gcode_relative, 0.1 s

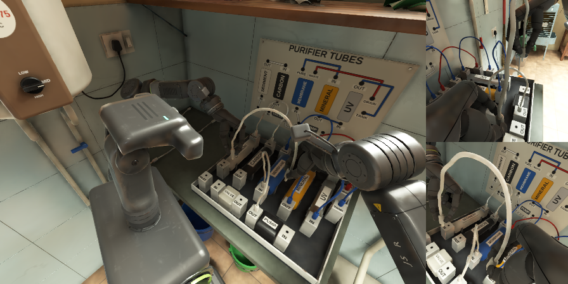R 368 -100 1203, -14 28 -95, 81 58 5, 6, tips 15 35 124, 24 56 126, 7 56 125, -11 43 56, -22 42 51. L 332 82 1152, -33 -44 -83, -77 63 -3, 2, tips 15 -35 124, 16 -60 125, 7 -45 62, -10 -43 56, -22 -42 51. Base. Camera 28 -249 1569, 43 63 -65, 82 -57 0

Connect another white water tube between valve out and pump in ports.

T1 G91 G1 X0.2 Y-10.6 Z-20.0 A0.1 B-0.3 C0.3 S0.0
T2 G91 G1 X-1.3 Y-7.4 Z-13.6 A0.2 B-0.3 C-1.0 S0.2
